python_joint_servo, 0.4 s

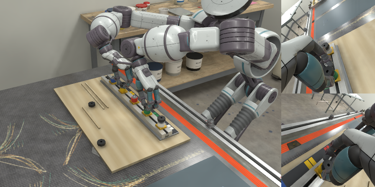R joints 134 45 -90 97 131 -76 -64, 693 -97 92, -1 4 -100, -39 92 4, 24, tips 21 35 153, 34 80 155, 9 80 154. L joints 158 24 -119 103 106 -109 165, 693 123 91, -1 3 -100, 13 -99 -4, 23, tips 21 -36 152, 34 -79 154, 8 -80 154. Torso joints 267. Base. Camera 1296 1041 806, -45 -73 -52, -85 52 1
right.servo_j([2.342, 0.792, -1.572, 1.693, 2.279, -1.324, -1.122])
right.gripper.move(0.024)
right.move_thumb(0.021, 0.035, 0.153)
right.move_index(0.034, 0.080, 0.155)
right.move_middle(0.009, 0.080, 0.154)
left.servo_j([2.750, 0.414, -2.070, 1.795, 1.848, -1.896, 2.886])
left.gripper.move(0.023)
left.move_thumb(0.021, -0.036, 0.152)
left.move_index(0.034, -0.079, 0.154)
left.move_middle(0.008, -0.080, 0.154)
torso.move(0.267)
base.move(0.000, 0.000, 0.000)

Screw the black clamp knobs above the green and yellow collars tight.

right.servo_j([2.418, 0.907, -1.652, 1.890, 2.033, -1.002, -0.517])
right.gripper.move(0.009)
right.move_thumb(0.023, 0.050, 0.150)
right.move_index(0.032, 0.072, 0.153)
right.move_middle(0.009, 0.073, 0.152)
left.servo_j([2.783, 0.513, -2.050, 2.001, 1.525, -1.752, 2.434])
left.gripper.move(0.008)
left.move_thumb(0.023, -0.053, 0.148)
left.move_index(0.033, -0.070, 0.152)
left.move_middle(0.008, -0.073, 0.151)
